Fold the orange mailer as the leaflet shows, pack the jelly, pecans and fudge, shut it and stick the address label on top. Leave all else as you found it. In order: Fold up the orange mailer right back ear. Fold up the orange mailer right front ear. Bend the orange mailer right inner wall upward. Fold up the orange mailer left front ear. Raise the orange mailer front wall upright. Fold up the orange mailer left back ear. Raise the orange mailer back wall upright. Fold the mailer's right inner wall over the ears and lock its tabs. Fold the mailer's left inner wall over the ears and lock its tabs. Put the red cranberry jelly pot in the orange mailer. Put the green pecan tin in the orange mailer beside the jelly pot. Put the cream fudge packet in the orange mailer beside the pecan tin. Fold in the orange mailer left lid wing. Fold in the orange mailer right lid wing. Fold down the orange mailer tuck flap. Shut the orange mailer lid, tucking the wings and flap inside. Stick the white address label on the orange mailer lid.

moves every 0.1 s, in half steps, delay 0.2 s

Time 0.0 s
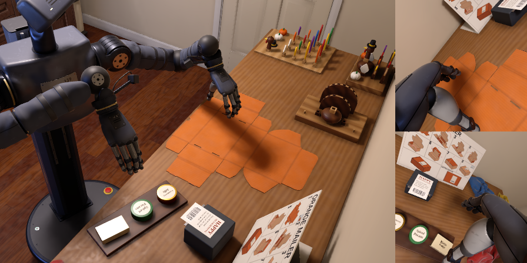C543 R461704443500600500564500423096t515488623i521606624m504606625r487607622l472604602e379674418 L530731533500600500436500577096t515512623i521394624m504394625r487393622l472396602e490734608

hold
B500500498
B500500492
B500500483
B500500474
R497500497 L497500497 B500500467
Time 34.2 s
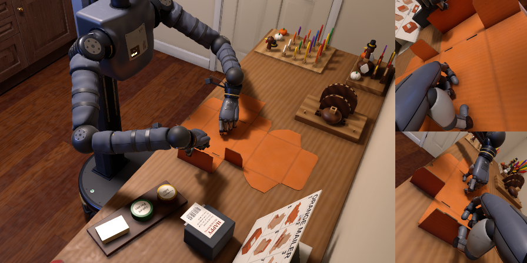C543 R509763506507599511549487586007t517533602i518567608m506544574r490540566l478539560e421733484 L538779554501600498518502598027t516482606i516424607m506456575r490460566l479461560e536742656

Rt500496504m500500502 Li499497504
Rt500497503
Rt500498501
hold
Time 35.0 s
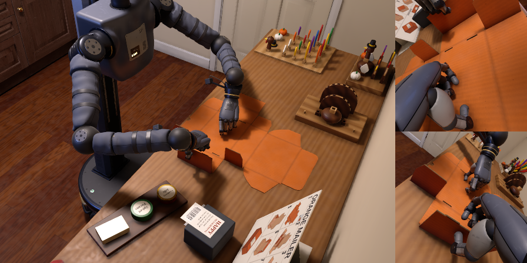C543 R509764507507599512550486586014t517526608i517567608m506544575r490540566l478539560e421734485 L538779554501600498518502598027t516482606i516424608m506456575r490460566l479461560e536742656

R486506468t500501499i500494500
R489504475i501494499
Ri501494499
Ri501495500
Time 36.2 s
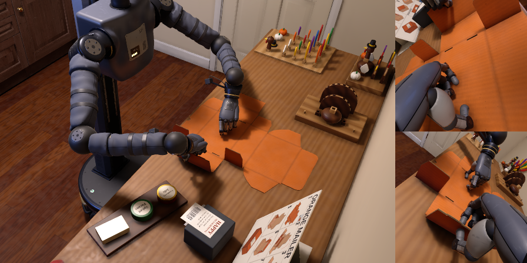C543 R506765502507599512550486586000t518533605i520548604m506544572r490540564l479539558e418734484 L538779554501600498518502598027t517482607i516424608m506456575r490460566l479461560e536742656

R508484504t502519489i503484490m500500497l500500498
R511476507i504483488m500500497r500500497l500500498
R513472510t503519487m500500497l500501498
R517464517t503520486m500500497r500501497l500501498
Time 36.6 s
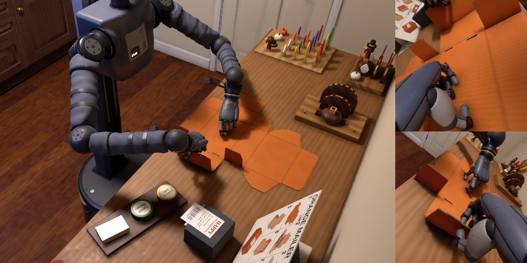C543 R507762503507599512549486586000t517534607i520548606m506544570r490540561l479540555e419733484 L538779554501600498518502598027t516482607i516424608m506456575r490460566l479461560e536742656

R521456525503500500500
R527456535512500495500i504484486m500500497r500501498l500501498 Lt501499501
R532460544519500489500
R537468553525500487500i505483484m500500498r500501498
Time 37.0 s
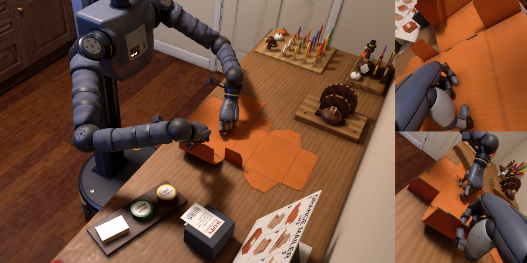C543 R510753508507599513549485586000t517534607i520548607m506546566r490541558l478541553e422731483 L538779554501600498518502598027t516482607i516424608m506456575r490460566l479461560e536742656

R538478554525500487500e517518511
R528492537516500491500t503519487m500499498r500501499
R514502514t502518489i505480482r499502499 Li499497502
hold
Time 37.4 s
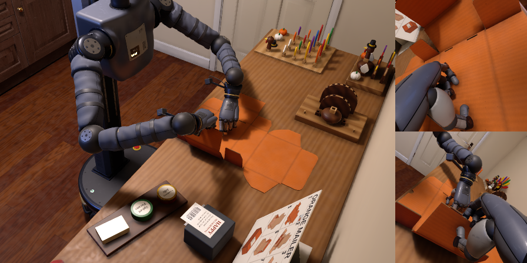C543 R516746519517595528547468582000t517535606i519551609m506546564r490542556l478541551e426734485 L538779554501600498518502598027t516482606i516424608m506456575r490460566l479461560e536742656

hold
Rt502514493i504483486
R506506500t500505498i501494496 Li499498503
R506502500t500499500i500500501r500499500
R507500499t500498500i500502500
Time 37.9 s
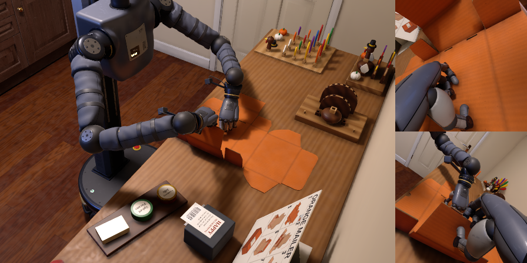C543 R517745520517594529547467581000t517535606i519552609m506545563r489543556l478541551e427734486 L538779554501600498518501598026t516481606i516424607m506456575r490460566l479461560e536742656

R507492499t501496500i500503500
R506482500t500496501i499504499 L500526503
R505468503t499489500i498515498m500499505r500499504l500499501 L500510503
R511464509t497480501i498521498m500498507l501498505 L501488507
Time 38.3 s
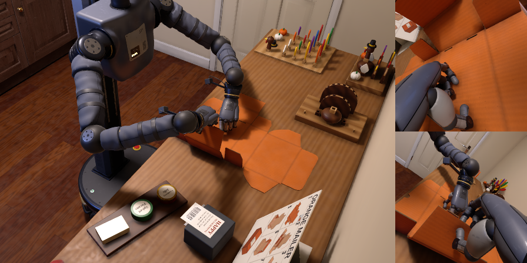C543 R517743520517594529547466581003t518532606i519554610m506545563r490542556l478541551e427734486 L538779554501600499518501598026t516482606i516424607m506456575r490460566l479461560e536742656

R522482529495504504500t497482501i498517499m500498508r500499507l500499504 L501454520t500500501
R534506553489510509500t500493499m500500506 L498426535500502500500t499501500i500501500e519464529
R544520571488512510500t501503499m500501504r500499505l500500502 L492442556498508501500t499501499i500502498
R548530579488512507500m500501503r500500502 L491476573497514503500
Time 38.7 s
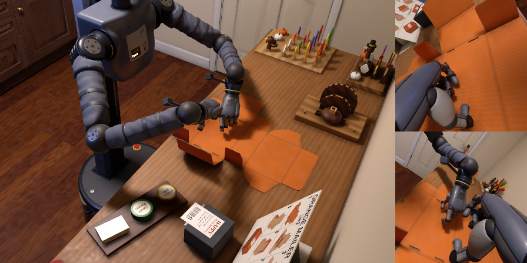C543 R521739524516595527550469581031t515513608i516575608m506543570r490541562l478540555e431731485 L538772557500600500518500598027t517481608i515422610m506456575r490460566l479461560e537740657

R547544575488512507500t500503499r500500502l501500502 L490490587497518503500i501502498r500500501
R542558566488510507500 L490490597497518503500i500501499
R531574552488510507500t500501500l501500502 L487492602497518503500
R521586540489512509500 L486496601497518503500
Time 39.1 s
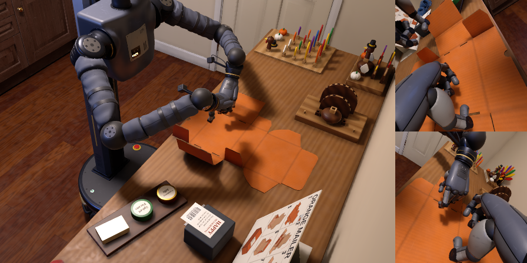C543 R531747540510598517559481579027t516517606i516576608m506544574r490540565l478540557e442732490 L536765574499600498529503596027t516482607i516424608m506456575r490460566l479461560e538736671

R515592527489512509500 L488518594497520503500
R510592518486512509500l500499501e506522516 L490542581497520503500
R505576509486512509500e505514512 L494554558495518504500
R503556503488510507500e505510509 L496550532497516503500
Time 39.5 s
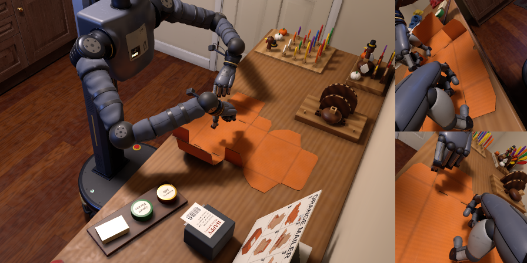C543 R535766548504600507566492574026t516518607i516576608m506544574r490540566l479540559e448738496 L533767596498600495542506591027t516482607i516425608m506456575r490460566l479461560e532732693

R500538500 L499530514498510501500
R499524498498502501500
R499518498
R500516500
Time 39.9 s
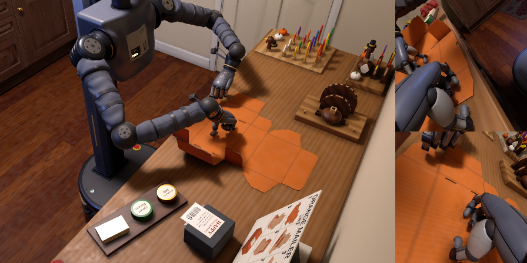C543 R536777549500600500571500571026t516518607i516576608m506544574r490540566l478539560e449740498 L533776602496600492550509586027t516482607i516425608m506456575r490460566l479461560e527732700

R500516500
R499522498
R499526498 L502502499
R499532498
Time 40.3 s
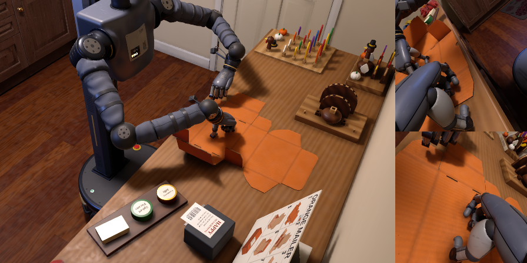C543 R536779549500600500571500570026t516518606i516575607m506544574r490540566l478539560e449741499 L532775602496600493550509586027t516482607i516425608m506456575r490460566l479461560e527732700

hold
hold
hold
Ri500500502
hold
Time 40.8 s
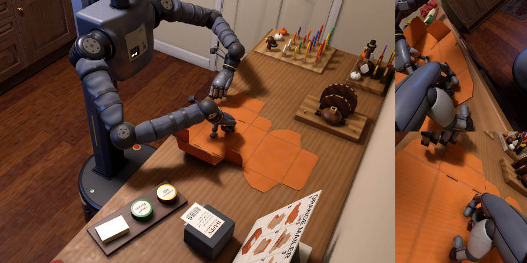C543 R536779549501600500571500570026t516519606i516576607m506544574r490540566l478539560e449741499 L532775602496600493550509586027t516482607i516425608m506456575r490460566l479461560e527732700

Rt501499501 L509502498
L510504497
hold
Ri499501503
hold
Lt500498500i500502500
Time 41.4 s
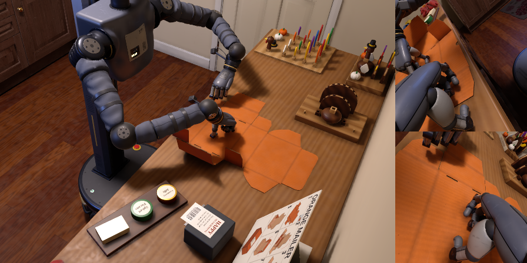C543 R536779549501600500571499570026t516518606i516575607m506544574r490540566l478539560e449741499 L533776602496600493550509586027t516482607i516425608m506456575r490460566l479461560e527733699

L503504497t501495500i501505500
L503510497
L503516497i501505500
L503520497i500505500
Ri499502503 L503518495t500499500
Rt501499501 L499510490t500497500i500502500
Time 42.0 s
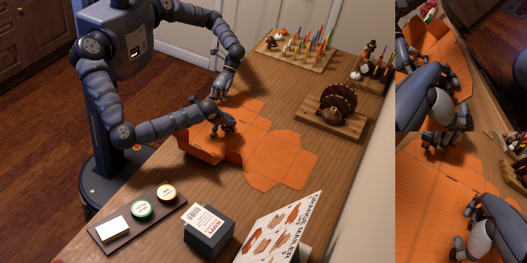C543 R536779549501600500571499570026t516518606i516575607m506544574r490540566l478539560e449741499 L532777602496600493550509586019t517477607i517430608m506456575r490460566l479461560e527733699

R499534498 L497506484t500496500
L495506481t500499500i500502500m500500499r500500499
Ri499503503 L496498485t500496499i501506499m500500497r500500498l500500498
L498490488t500491497i501508497r500500497l501500497
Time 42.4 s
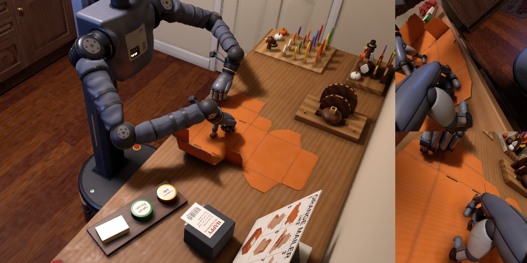C543 R536779549501600500571499570026t516518606i516575607m506544574r490540566l478539560e449741499 L532779600496600492550509586015t517475606i517434607m506456575r490460566l479461560e527735698

Rt501500501 L498480488t500498499i500498501m500501500r500500499l501500500
Ri499504503 L496472485t500495498m500500502r500500502
L492466481497500503500t500494498i499494502r500500502l500500502
L491460476495502504500t500493496
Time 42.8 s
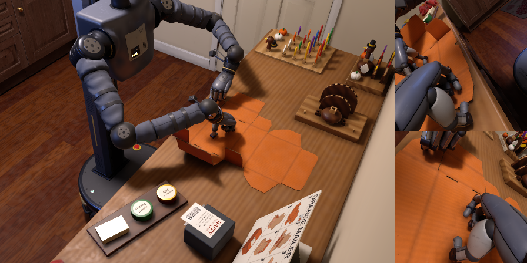C543 R536779549501600500571499570026t516518607i516574607m506544574r490540566l478539560e449741499 L531777599496600493550508586014t517477608i518439606m506457572r490460564l479461558e528735697

Ri499505503 L487458469491502508500t499493496
L481458459485500510500t498493496e508500485
L475474448483500511500t498493497
Ri499506503 L472494445482500513500t499494498
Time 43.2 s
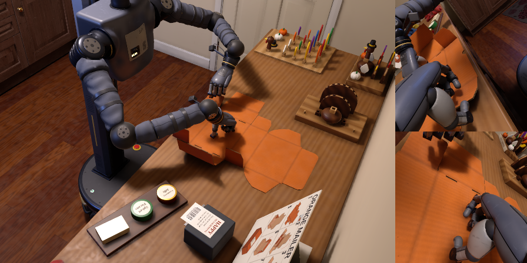C543 R536779549501600500571499570025t516518606i516574607m506544574r490540566l478539560e449741499 L529768596494599489550512586015t519475607i517433608m506456574r490460566l479461560e529733696

L472510442482500513500t499497501
L472518442482500513500t499501504
L472524442486500509500t500503504
R498532501i499506504 L473530447t500503503
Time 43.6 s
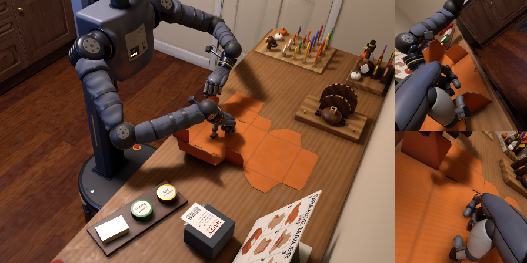C543 R536779549501600500571499570025t516519606i516575607m506544574r490540566l478539560e448741499 L522764583485596475548529583008t517467603i517433608m506456574r490460566l479461560e530740689

L477542454t500504502
Rt502498502 L483550464
L492538478t501503501
Ri498507504
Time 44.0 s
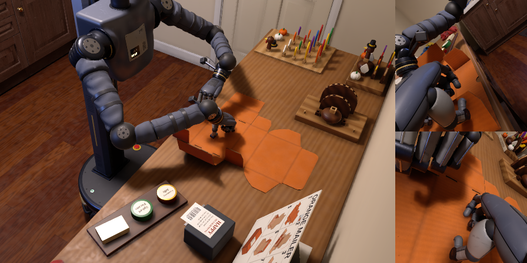C543 R536779549501600500571499570025t516519606i516575607m506544574r490540566l478539560e449741499 L516770573483594471547534581011t516471606i517433608m506456574r490460566l479461560e529745682

L509488508
R497534500 L518462521
L528454539
Ri498508504 L537462553
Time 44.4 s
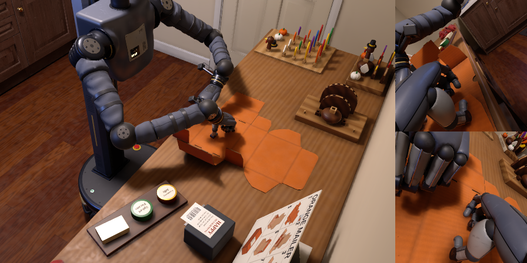C543 R536779549501600500571499570025t516519606i516575607m506544574r490540566l478539560e449741499 L515773571483594471547534581013t517473607i517433608m506456574r490460566l479461560e528747681

L530482551505500491500
L517502538509498477500t500499500
Rt502498502 L510512531511494470500t500499499
Ri498509504 L507514530511494470500
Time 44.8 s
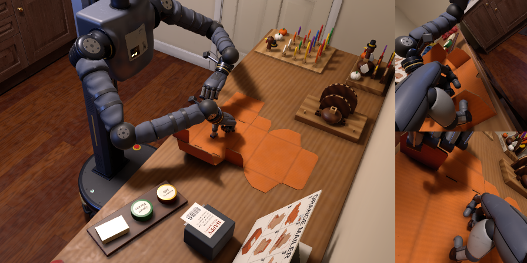C543 R536779549501600500571499571025t516519606i516575607m506544574r490540566l478539560e448741499 L520765581486595472548531582014t517474607i517433608m506456574r490460566l479461560e529740690

L507510520509496479500
Rt503497502
L506502500502500499500
L504502499
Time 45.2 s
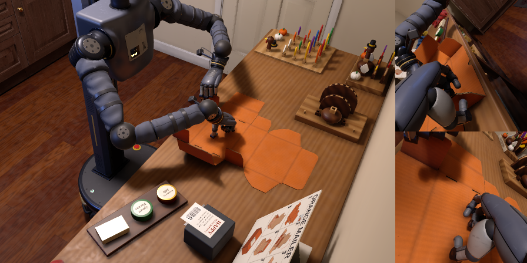C543 R536779549501600500571499571025t516519606i516575607m506544574r490540566l478539560e449741499 L522767588507597479550515586013t517473606i517433608m506456574r490460566l479461560e528736695

Ri498510504
Lt500499500i500502500
Lt500496500i501505500
hold
Ri498511504 Lt500496500i501505500
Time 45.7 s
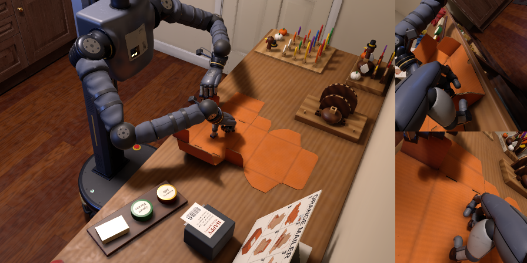C543 R536779549501600500571499571025t516519606i516575607m506544574r490540566l478539560e449741499 L522767588508598480550514586012t517472606i517433608m506456574r490460566l479461560e529735695

Li500505500
Li500505500
Lt500498500i500505500
Lt500503500i501505500
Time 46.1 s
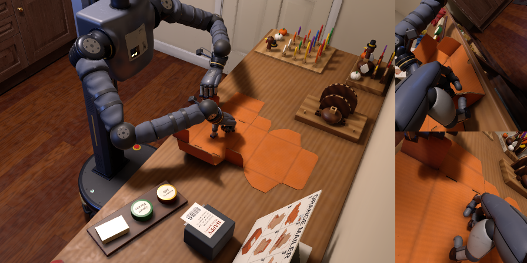C543 R536779549501600500571499571026t516519606i516575607m506544574r490540566l478539560e449741499 L522767588508598480550514586005t517468606i518440608m506456574r490460566l479461560e529735695

Lt500503500i501505500
Rt503496503 Lt500501500i500503499
Ri498511505 Lt501492497i501505496m500500499r500500499l500500499
Lt500499500i500501500m500500499l500501500
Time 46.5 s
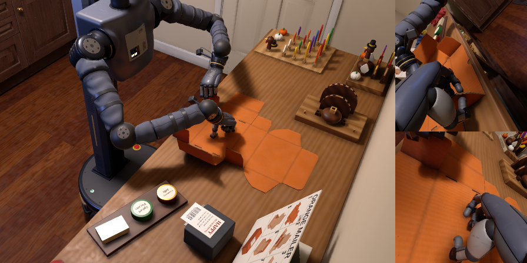C543 R536779549501600500571499571026t516519606i516575607m506544574r490540566l478539560e449741499 L522767588508598480550514586003t517469606i519446608m506456574r490460566l479461560e529735695

Lt500497501i500502501m500500501r500500501
Lt501494497i501505498m500500499r500500499l500500499
R497534500 Lt502485492i503512491m500500497r500500497l501499498
Lt503480487i504516486r500500497l501499497
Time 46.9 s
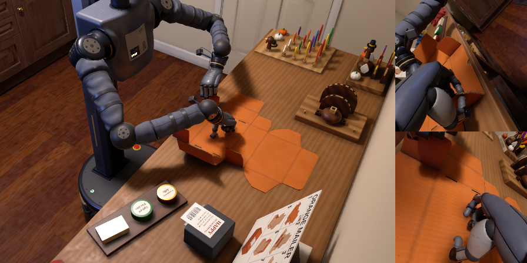C543 R536779549501600500571499571026t516518607i516575608m506544574r490540566l478539560e449741499 L522767588508598480550514586000t518467606i519448608m506456574r490460565l478461559e529735695

Lt502481488i503514489m500500497r500500497
Lt503478487i504517487m500500497r500500497l501500498
Ri498512504 Lm500500497l500500498
L507500496500500500500m500500497r500500497l500500498
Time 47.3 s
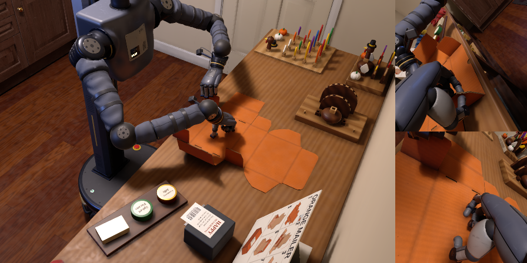C543 R536779549501600501571499571026t516518607i516575608m506544574r490540566l478539560e448741499 L522767588508598480550514586000t518465606i520451606m506455572r490460563l479460557e529735695

Rt504496502 L513494494502500496500t503478486m500500497l500500498
Ri498511504 L521488488502500493500m500500497r500499497l500499498e514490486
L527486485504498492500
L533486483504498489500t502478485m500500497r500499498l500499498
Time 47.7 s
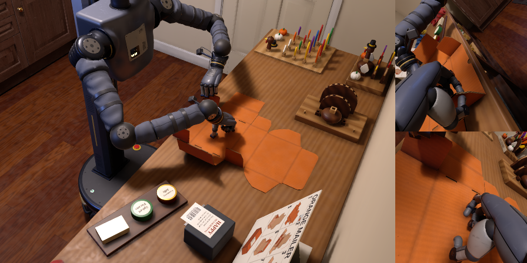C543 R536779549502600501571499571026t516518607i516576608m506544574r490540566l478539560e448741499 L523766588510598480550512586000t518465607i520451607m506455569r490460560l479460554e529735694

L537486479505500488500
L545486476505500488500
Ri498510504 L551492473504498486500m500500498r499499499l500499499
Rt503495502 L552500472501498486500
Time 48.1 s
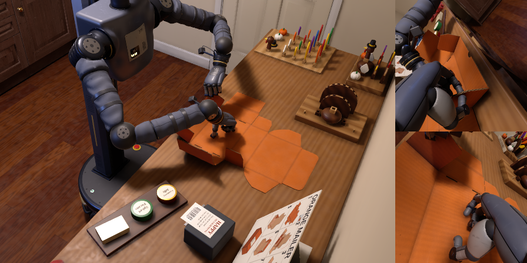C543 R536779549502600500571498571026t516519607i516577608m506544574r490540566l478539560e449741499 L528762585517597483551506586000t518464607i520451607m506454565r490459557l478459552e533733689

Ri498509504 L552506472498500488500
L549514474497500490500i504518485r500498499
L546518477495500491500
L540520479496500493500
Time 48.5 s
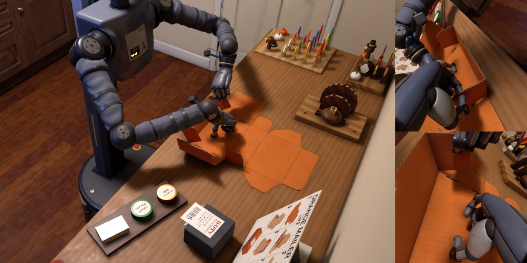C543 R536779549502600501571498571026t516519607i516577608m506544574r490540566l478539560e449741499 L537761580526595484551500586000t519464607i520451607m506454563r490458556l478458551e536733683

Ri498508504 L534522482496500493500
L525520487
L516516491
R494524500 L509516495
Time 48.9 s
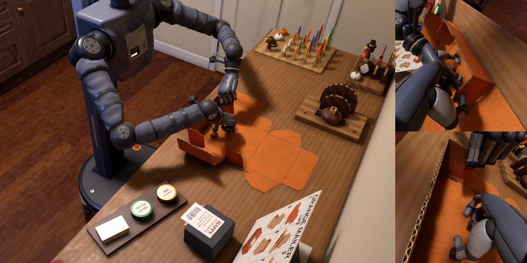C543 R536779549502600501571498571026t516519607i516577608m506544574r490540566l478539560e449741499 L545764575532593482551500586000t519464607i520451607m506454563r490457556l478458551e536735680

R494510500t503494501 L507516496
R492476494t502495501i499507503 L504514499
R487434482t499502499i500502501
R485402473t498513497i502488496m500500498r500500498l501501498
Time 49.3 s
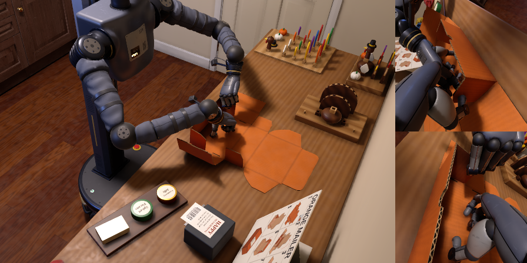C543 R536778549501600501571499570030t519516608i516578609m506544574r490540566l478539560e448741499 L547766574532593481551500586000t518464607i520451607m506454563r490457556l478458551e536736679

R481396469t499521494i504479492m500500497r500500497l501500497
R488428476t498500500i500497498m500500501r500500501l500500501
R497472490m500500502r500500502l500500502
Rl500500502
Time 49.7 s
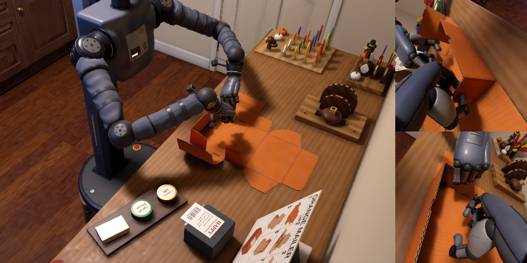C543 R532760543500600500571500571017t517526605i517571607m506544573r490540564l479539558e448733494 L547766574532593481551500586000t518464607i520451607m506454563r490457556l478458551e536736679

hold
hold
hold
hold
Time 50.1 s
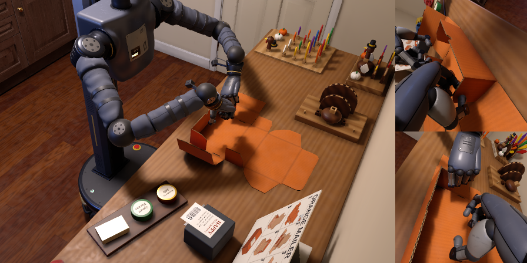C543 R532756542500600500571500571026t516519607i516576608m506544574r490540566l479539560e448732493 L547766574532593481551500586000t518464607i520451607m506454563r490457556l478458551e536736679

R498502501
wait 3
Rt501499501i500501503m500500501
Rt501494510i500509512m499502515r500498507l500500502
Rt503483516i501520516m498515536r499505532l502496516
Rt498474514i504525512m498547547r497529551l499514541
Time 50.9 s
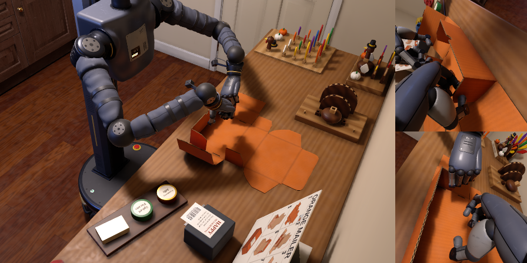C543 R531756542500600500571500571027t516518607i516576608m506544575r490540566l479539560e448732493 L547766574532593481551500586000t518464607i520451607m506454563r490457556l478458551e536736679

Rt499477507i505516505m499558534r497564545l493549545
Rt500486501m500540514r498561523l492563526
R501500502t499494499i502503499m500521500r501533504l494549503
Ri501503499m500509499r501513498l499521494
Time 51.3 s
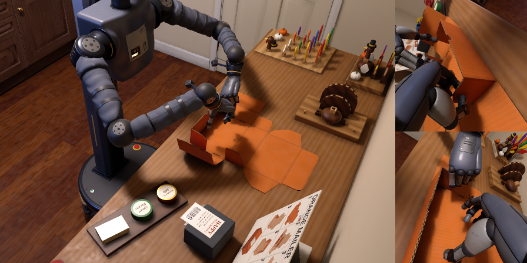C543 R531756542500600500571500571091t516491624i520603625m504592626r487582623l475567609e448732493 L547766574532593481551500586000t518464607i520451607m506454563r490457556l478458551e536736679

R500500500r500505499l500509495
Rt499502501i500498501m500497501r500500499l501500500 Lt501479486i504518484
R500498503500510500500t500510501i500485501m500487500r500489500l500490504
R498494510500526503500t500511501i500484501r500488500
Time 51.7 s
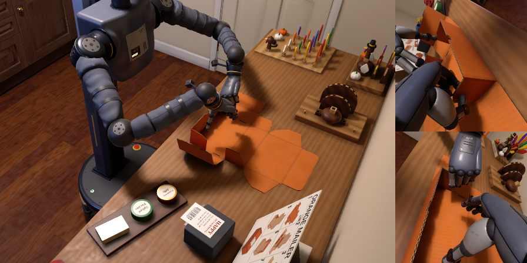C543 R532756542500600500571500571096t515488623i521606624m504605625r488605622l472599605e448732493 L547766574532593481551500586000t518464607i520451607m506454563r490457556l478458551e536736679

R496490514498534504500t500513501i500488500m500488500r500488500l500491503
R494486518498536504500i500488500m500488500r500488500l500490501
R494486521500536503500i500487500m500488500r500488500l500487500
R494486521500534503500t500503498i500488500m500488500r500488500l500489500
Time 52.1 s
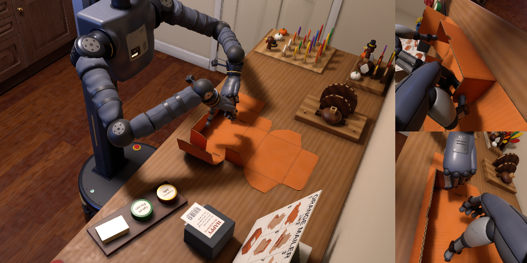C543 R531755545498600500583502555073t515501627i521589625m504590625r488591622l473589609e448731493 L547766574532593481551500586000t518464607i520451607m506454563r490457556l478458551e536736679

R495486519498534504500t500508499i500495500m500490500r500489500l500496500
R495486519498536504500t500510500i500495500m500495500r500495500l500498500e518490506
R494486521500536503500t500512500m500496500r500496500
R492488522500536503500t500502500i500499500m500499500
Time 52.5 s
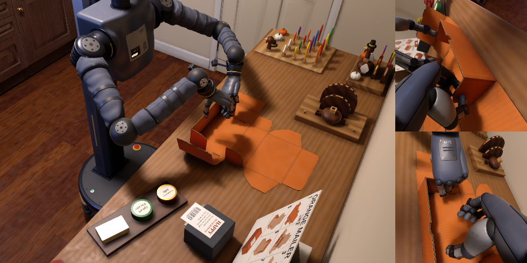C543 R529752549495600500594504534055t515506624i521576625m504577625r488578622l473577609e450731494 L547766574532593481551500586000t518464607i520451607m506454563r490457556l478458551e536736679

R491494521498536504500t500512499i500493499m500495499
R491502521500534506500t500504500i500499500m500499500
R491512518500534506500t500510499i500495500m500497500
R490520513498536504500t499500500i500503500m500502500
